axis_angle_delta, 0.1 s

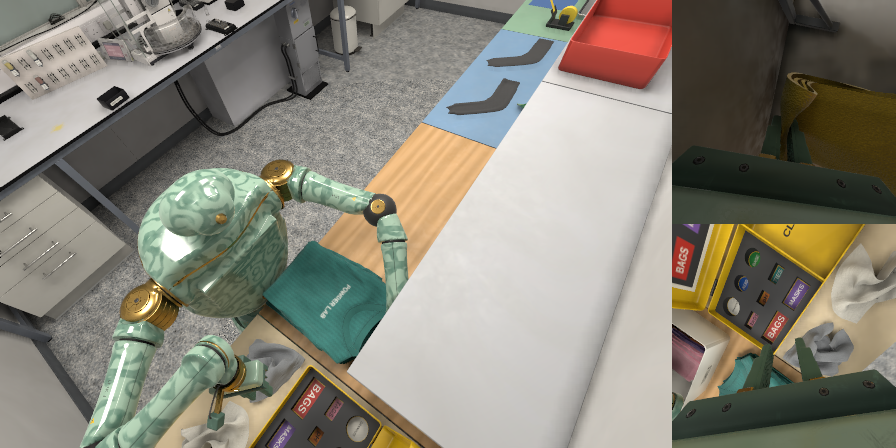R 417 -219 227, 23 0 -97, -68 -71 -16, 32. L 787 126 249, 97 1 24, 24 0 -97, 10. Base. Camera 704 -131 1054, -42 38 -82, 79 60 -12

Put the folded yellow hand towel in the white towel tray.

right position: 0.0 0.0 0.0
left position: -1.0 0.2 -1.1; rotation: -0.01 1.00 0.00 2.0; gripper: 0.0
base: 0.0 0.0 0.0
